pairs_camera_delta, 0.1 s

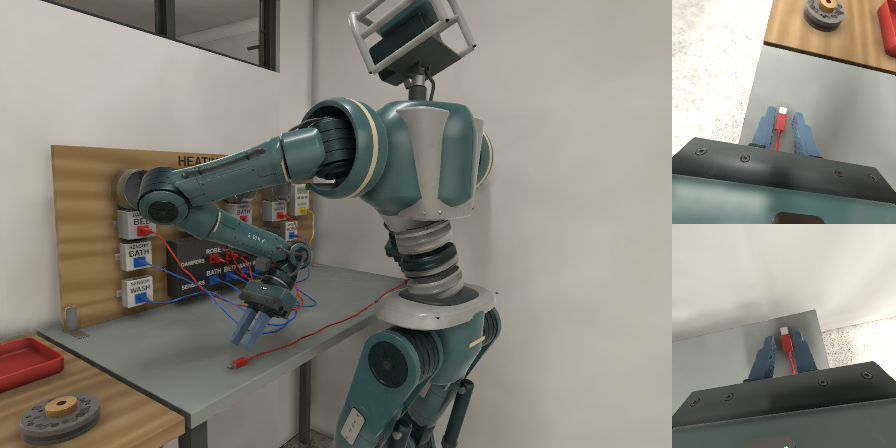R 254 159 1468, 30 76 58, 83 10 -55, 25. L -185 230 828, -43 76 -48, -81 -9 59, 25. Base. Camera 1188, 2 -99 -13

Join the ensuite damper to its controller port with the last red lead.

R: position x=+0 y=+10 z=+0 | L: position x=+0 y=+11 z=+2 | base forward=+0 left=+0 turn_left=+0.0
